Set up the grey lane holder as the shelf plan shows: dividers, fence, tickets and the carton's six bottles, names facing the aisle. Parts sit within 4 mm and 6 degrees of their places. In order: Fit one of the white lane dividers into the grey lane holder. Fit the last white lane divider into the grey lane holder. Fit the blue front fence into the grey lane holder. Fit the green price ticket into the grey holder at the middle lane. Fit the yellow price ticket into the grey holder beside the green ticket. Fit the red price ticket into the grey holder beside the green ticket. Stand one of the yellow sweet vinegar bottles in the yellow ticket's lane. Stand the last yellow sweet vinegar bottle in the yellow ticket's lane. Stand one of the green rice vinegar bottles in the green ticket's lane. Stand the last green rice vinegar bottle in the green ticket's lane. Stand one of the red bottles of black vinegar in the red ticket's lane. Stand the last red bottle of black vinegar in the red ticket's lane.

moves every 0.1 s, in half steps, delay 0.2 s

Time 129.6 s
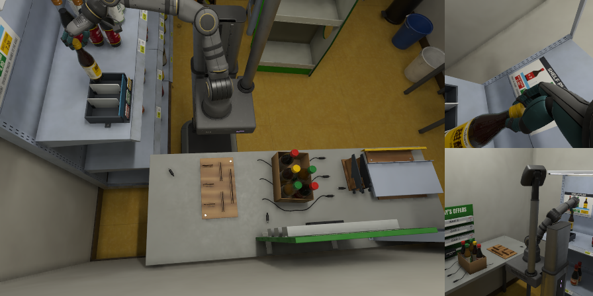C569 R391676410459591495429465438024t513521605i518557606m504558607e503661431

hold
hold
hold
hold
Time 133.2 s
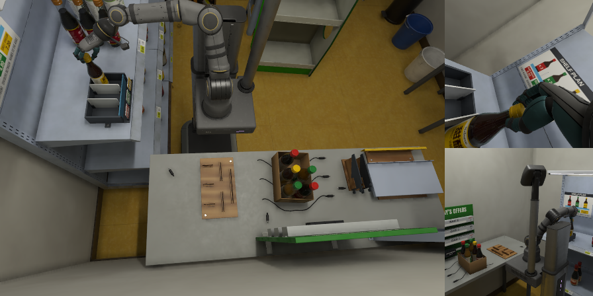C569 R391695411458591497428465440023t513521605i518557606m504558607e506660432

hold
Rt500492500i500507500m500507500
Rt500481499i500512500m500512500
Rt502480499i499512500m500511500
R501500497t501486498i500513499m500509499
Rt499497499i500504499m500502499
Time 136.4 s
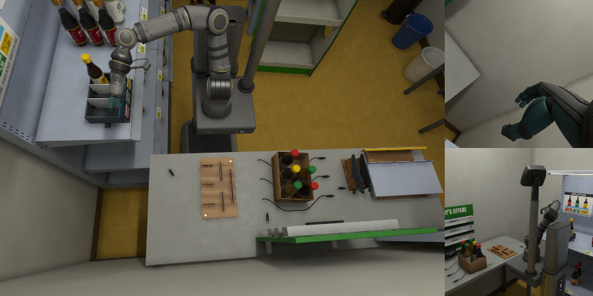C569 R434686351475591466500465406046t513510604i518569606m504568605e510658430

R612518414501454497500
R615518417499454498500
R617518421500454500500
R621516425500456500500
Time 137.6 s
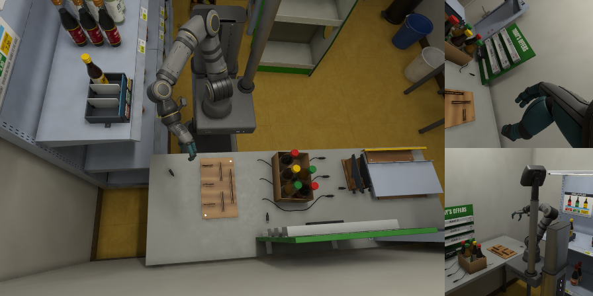C569 R497695315508591460568466435046t513510604i518569606m504568605e501657423

R638518464499454498500
R638516468499454498500e505480437
R638516473501454497500e519478430
R638518477502454499500e531478427
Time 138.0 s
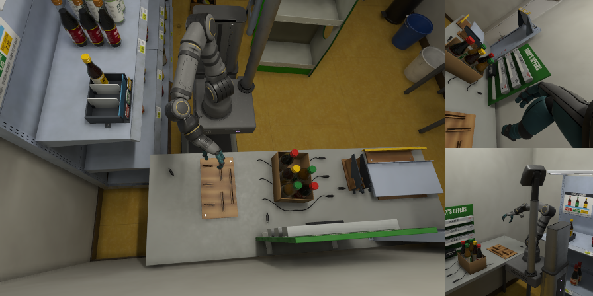C569 R521698309518591463583466455046t513510604i518569606m504568605e499655414

R641518482500454500500e539480425
R641518487500452500500
R641518493499452498500
R641518498499452498500
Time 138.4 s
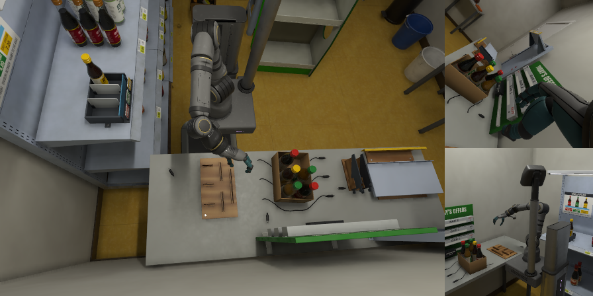C569 R544701307527592470592466479046t513510604i518569606m504568605e505651401

R641518502499452498500
R639518507500450500500
R638520513502450499500
R636522518502450499500
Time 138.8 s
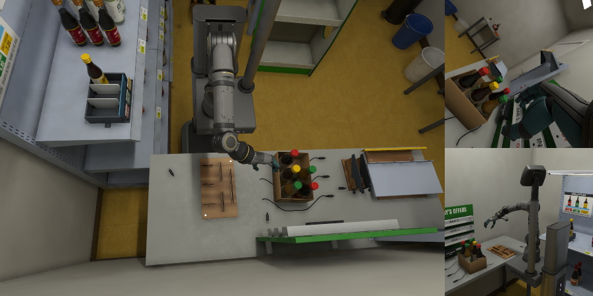C569 R568704307534592479594466505046t513510604i518569606m504568605e520650390

R630526521502450499500
R621534525499452498500
R608544525499454498500e581538456
R579554519501464497500
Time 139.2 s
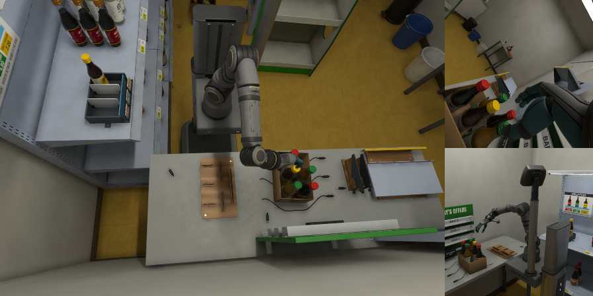C569 R589708311539592490589466531046t513510604i518569606m504568605e536654381

R548558512502474499500
R521544506
hold
R498506501499498498500
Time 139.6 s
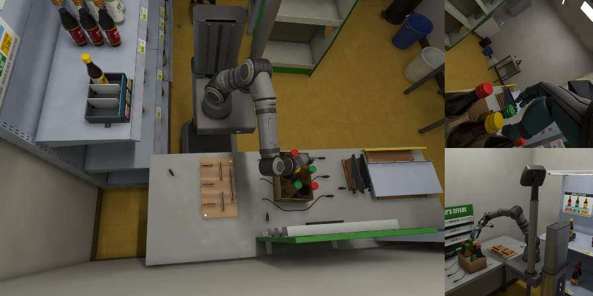C569 R598717314540592496583466543046t513510604i518569606m504568605e545659375

R497500499
hold
hold
hold
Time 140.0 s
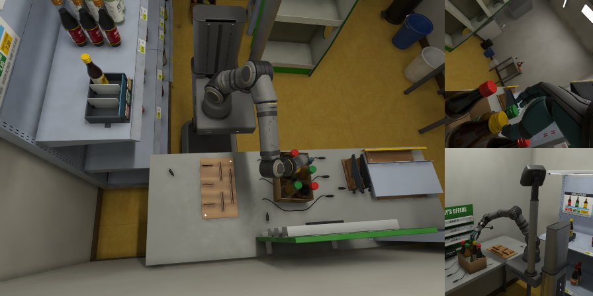C569 R598717314541591496583465544046t513510604i518569606m504568605e545660375

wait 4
R496498502
hold
hold
R496500500
hold
hold
hold
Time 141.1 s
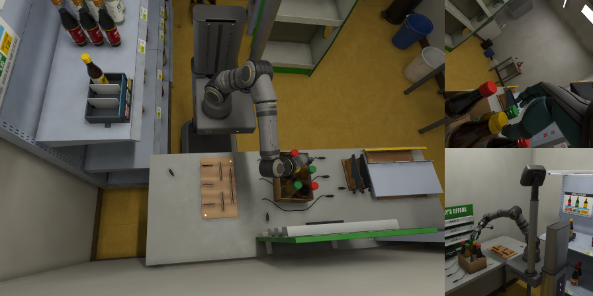C569 R598717314541591496583465544046t513510604i518569606m504568605e545659375

R493514499501500502500
R488530499
R488544499
R493548499
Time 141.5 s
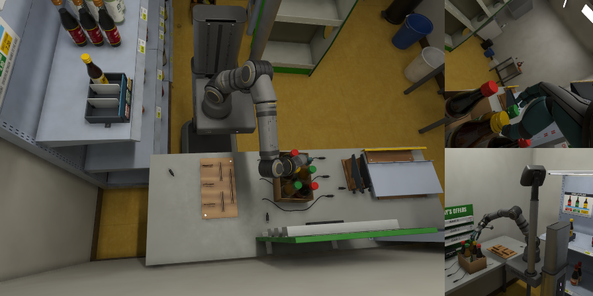C569 R597719314540592496583466544046t513510604i518569606m504568605e545660375

R497542499
R497534499
hold
R497508499
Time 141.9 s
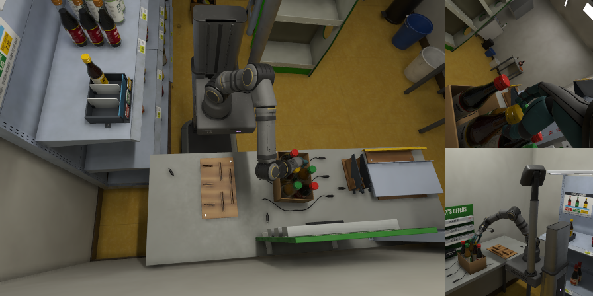C569 R596726314540592496583466544046t513510604i518569606m504568605e547661373

hold
hold
hold
Rt500513500i500488500m500489500
Rt500515500
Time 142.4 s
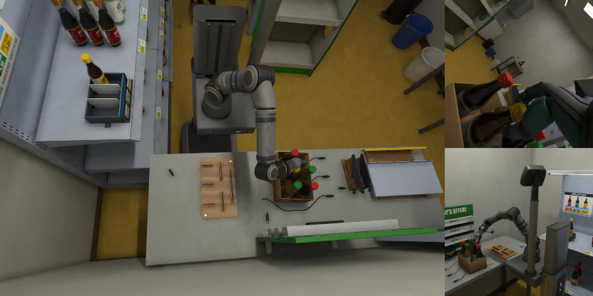C569 R596728314540592496583466544045t513510604i518568606m504568605e547662372

Rt500512500i500488500m500489500
Rm500489499
Rt500507499i500494499m500489499
Rt500511498i500493498m500488497
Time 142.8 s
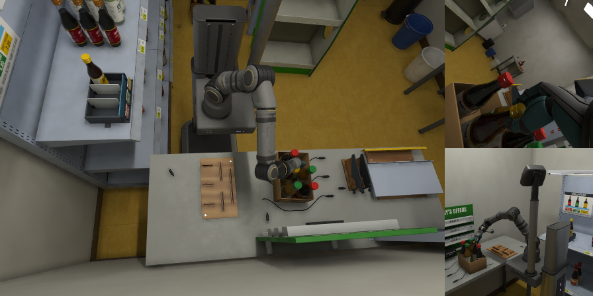C569 R596727314540592496583466544025t513520605i518557606m503558606e547662372

Rt500515497m500486496
Rt500518496m501485494
Rt500520495m501485493
Rt500522494m501486493
hold
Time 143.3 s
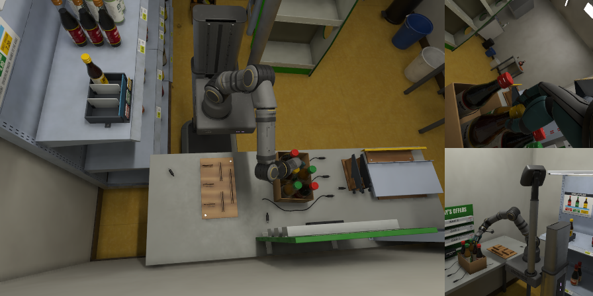C569 R596727314540592496583466544022t512521605i518555605m503557606e547662372

hold
R499498498
R499492498
R499480498500502500500
R498464501500506500500
R498440501499512498500
R496420502499516498500e472472538
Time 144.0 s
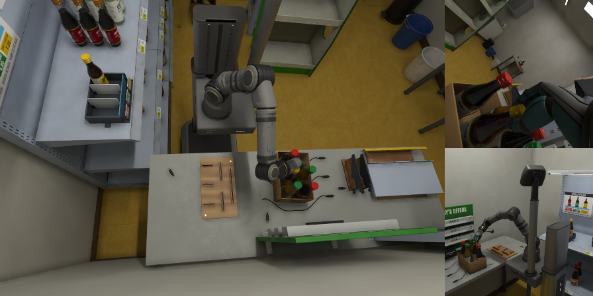C569 R596724314539592495584466542023t512520605i518555605m503556606e546661373

R496396502499520498500
R496378502500524500500
R496362502499530498500
R496358500499534498500
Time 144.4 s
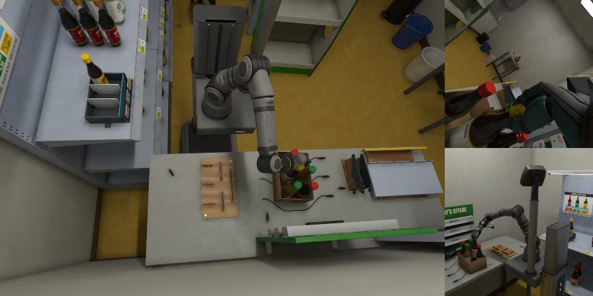C569 R596711314539592491588466534022t513520605i518555605m503556606e540656380

R491358500499536498500
R488364497500538500500
R477378494499540498500
R468394489499542498500
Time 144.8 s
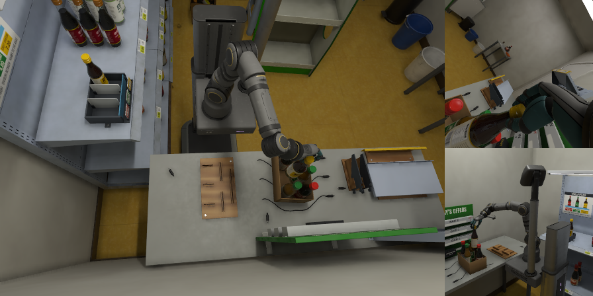C569 R596688314536592483593466516022t513520605i518555605m503556606e529651388

R457418485499544498500
R446438482499546498500
R437458480499548498500
R429474477499550498500
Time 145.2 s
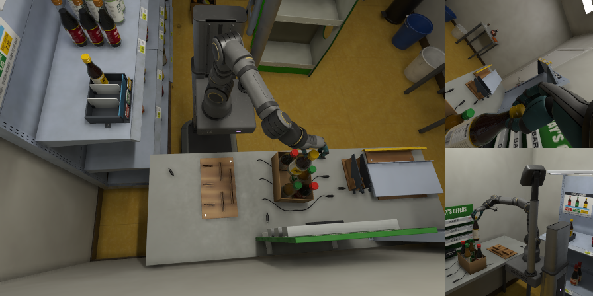C569 R589674311531592475594466493022t513520605i518555605m503556606e518650392

R421486476500550500500
R418492478500552500500
R416494479500552500500
R413496482500552500500
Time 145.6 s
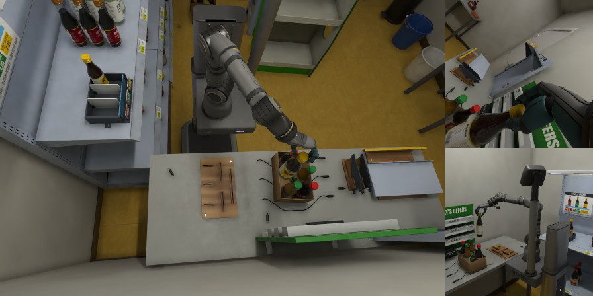C569 R575671307522592466586466463022t513520605i518555605m503556606e508651398

R412496483500550500500
R411498486500550500500
R409498487498550501500
R408498489498552501500
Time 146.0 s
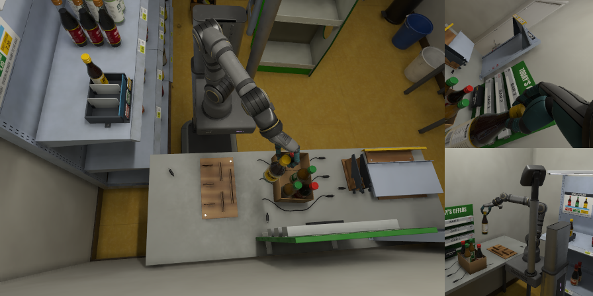C569 R563671304513591462574466443022t513520605i518555605m503556606e504652405

R405496493500552500500
R404496496500552500500
R403498498501552502500
R402498499501552502500
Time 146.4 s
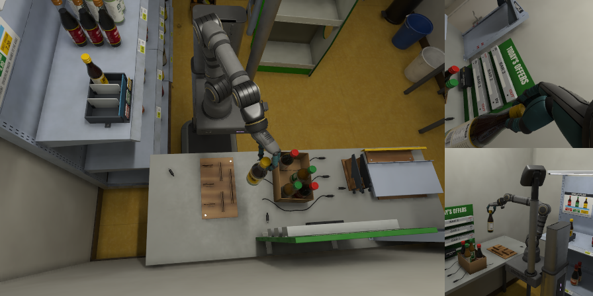C569 R547671303501591459554465424022t513520605i518555605m503556606e505653413

R401498502501552502500
R401498506500550500500
R400498509500550500500e522506527
R399498512500550500500
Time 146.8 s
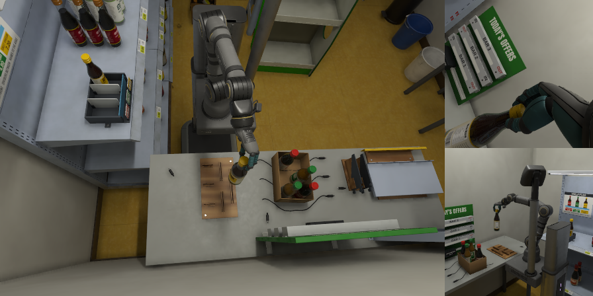C569 R530671303489591461530466411022t513520605i518555605m503556606e509654419

R398498514500552500500
R398498519501552502500
R400496522499552503500
R399496525501552502500
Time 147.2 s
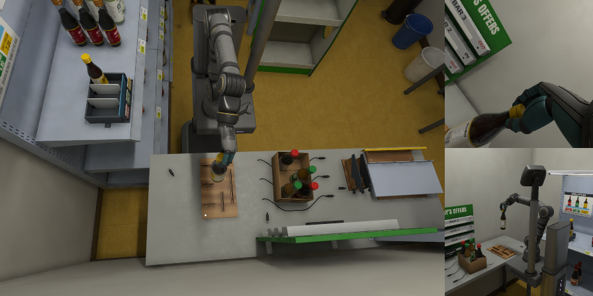C569 R511671306477591467500466406022t513520605i518555605m503556606e514654422

R400498527501552502500
R400498531500552500500
R400498533500552500500
R402498537500550500500
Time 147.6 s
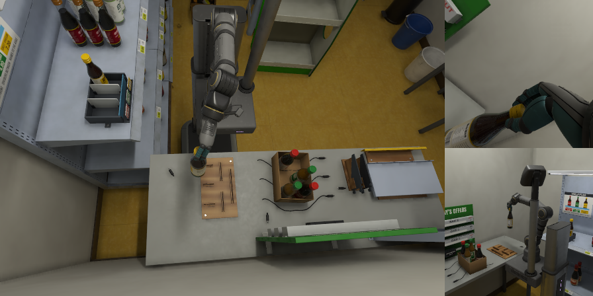C569 R496671311469591474476466409022t513520605i518555605m503556606e519655424

R403498539501550502500
R403498543501552502500
R405496547501552502500
R407496550501552502500
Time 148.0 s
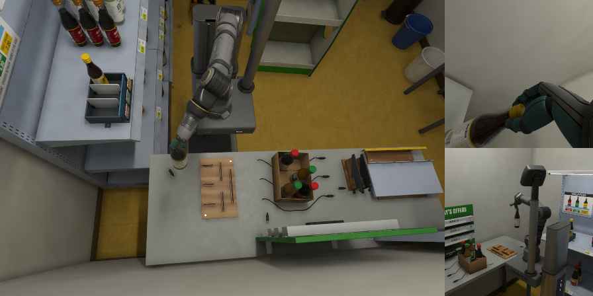C569 R478671318462591485448466422022t513520605i518555605m503556606e524654422

R407498552501552502500
R410498553501552502500
R412498556501552502500
R415498559500550500500
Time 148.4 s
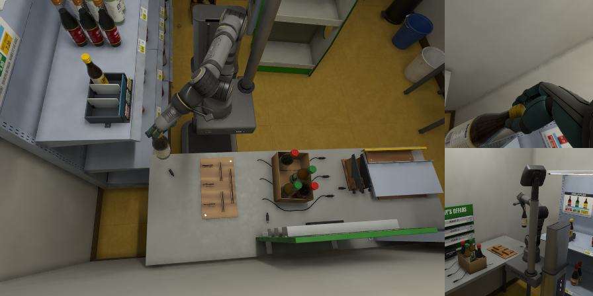C569 R464671326460591496429466438022t513520605i518555605m503556606e527653419

R417498563500550500500
R418498565501552502500
R421498566501552502500
R423498566501552502500
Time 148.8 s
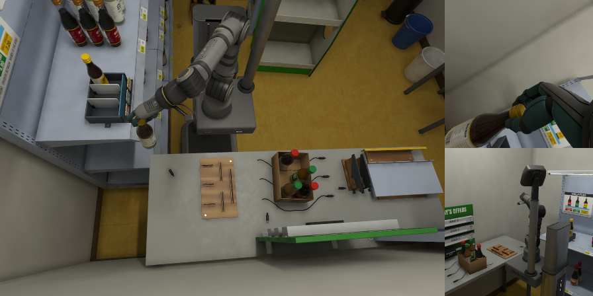C569 R449671339460591509413466464022t513520605i518555605m503556606e527652414

R427498569500550500500
R429498573500552500500
R431498574501552502500
R436498574501552502500
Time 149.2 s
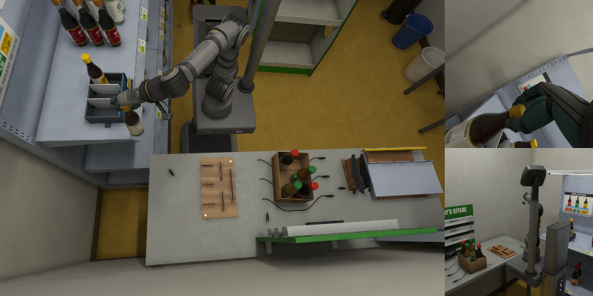C569 R437672351465591520406466491022t513520605i518555605m503556606e525651408

R439498575503550501500
R441498576502550499500
R444498576500550500500
R447498577501552502500
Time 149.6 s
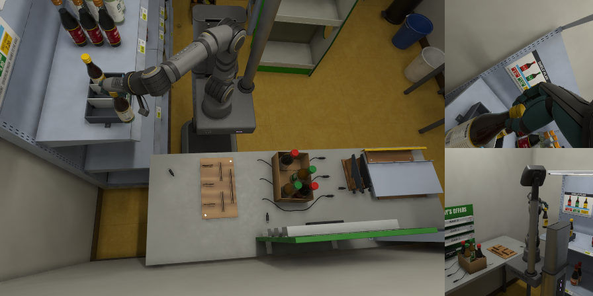C569 R427672364472591530408466518022t513520605i518555605m503556606e521650402

R450496580501552502500
R452496579503552501500
R456498579502550499500
R458498578502550499500
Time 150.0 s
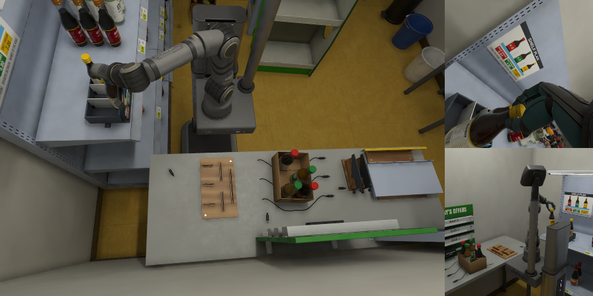C569 R419672376481591536416466541022t513520605i518555605m503556606e515650396

R461498579500550500500
R465498579501552502500
R467498578501552502500
R471500577503550501500
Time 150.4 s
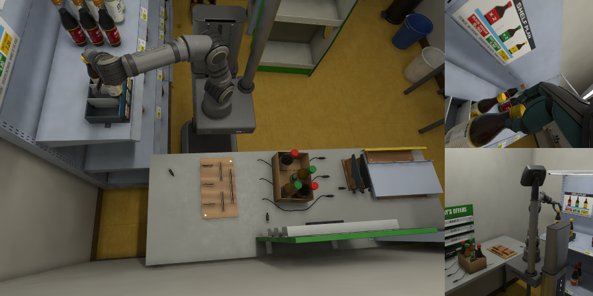C569 R412672391494591540433466566022t513520605i518555605m503556606e506652390

R473504573502548499500
R478506569502544499500
R482508558500540500500
R486510549500534500500
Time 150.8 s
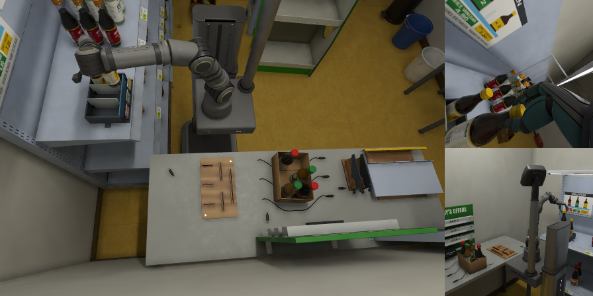C569 R409673402504591541451466580022t513520605i518555605m503556606e495656385

R489510537500526500500
R493508526502520499500
R496504515503512501500
R499502507
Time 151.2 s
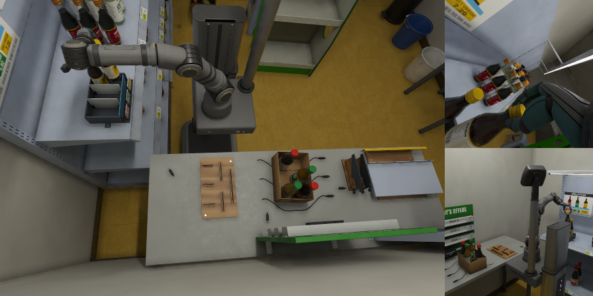C569 R407675409511591539466466588022t513520605i518555605m503556606e488660384

hold
R502498499
hold
hold
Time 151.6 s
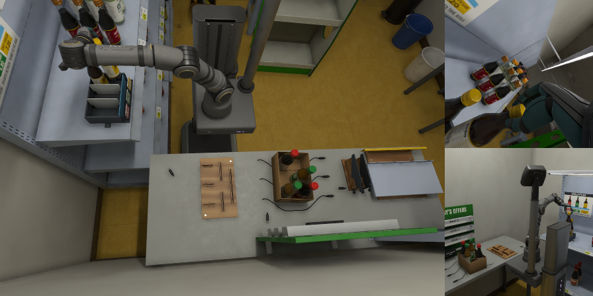C569 R406676410512591540468465588022t513520605i518555605m503556606e487660384

hold
hold
R505496497
hold
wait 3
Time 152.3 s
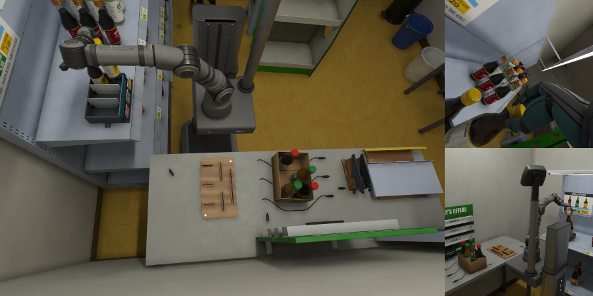C569 R407676410512591540468465588022t513520605i518555605m503556606e487660384

hold
hold
hold
R501502497500502500500
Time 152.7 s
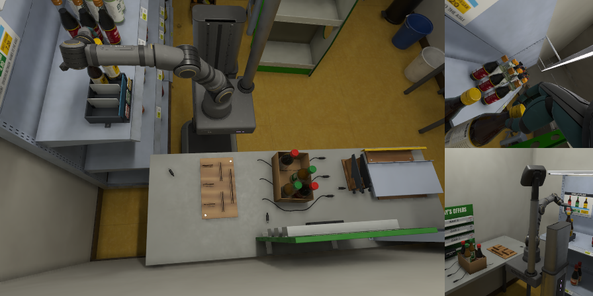C569 R407676410512591540468465588022t513520605i518555605m503556606e487660384

R498508496500506500500
R496518497500508500500
R494528496500512500500
R491540495497514499500
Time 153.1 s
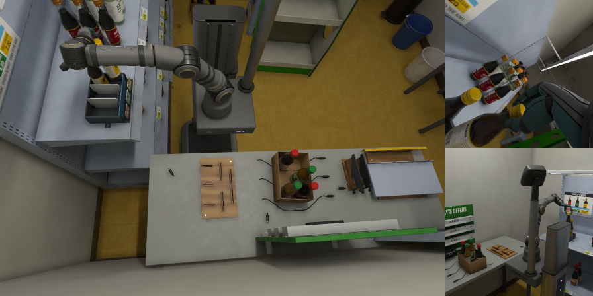C569 R407677410513591540470465589022t513520605i518555605m503556606e486661383

R489548496497518499500
R489552496498518501500
R489552496498516501500
R492546497500514500500
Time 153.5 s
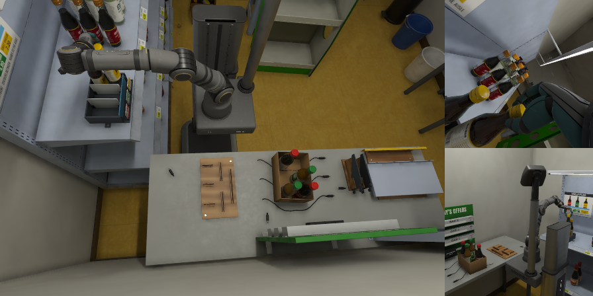C569 R405684410516591537477467591022t513520605i518555605m503556606e482664382

R495538498500510500500
R496530497500508500500
R499522498
R501514497
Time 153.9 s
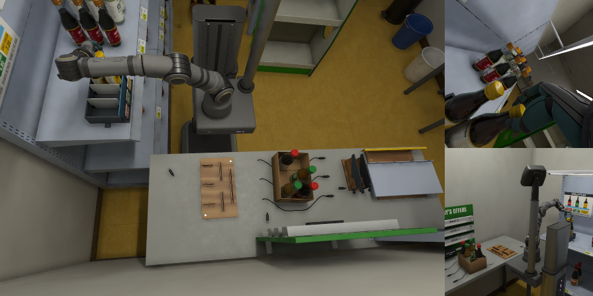C569 R404692410519592536485467593022t513520605i518555605m503556606e479667381

R501506497
R503502496
hold
hold
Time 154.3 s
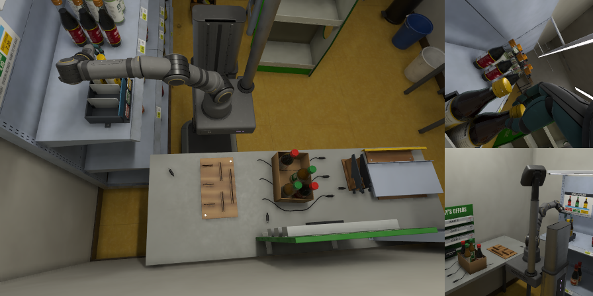C569 R403695410519592535486467593022t513520605i518555605m503556606e478667381

hold
R501498497
hold
hold
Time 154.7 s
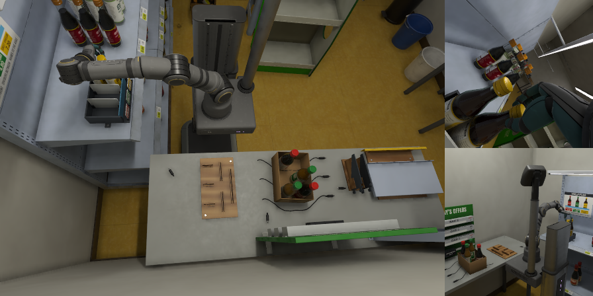C569 R404695410519592535486467593022t513520605i518555605m503556606e479667381

R502498499
hold
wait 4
R501496497
R501494497
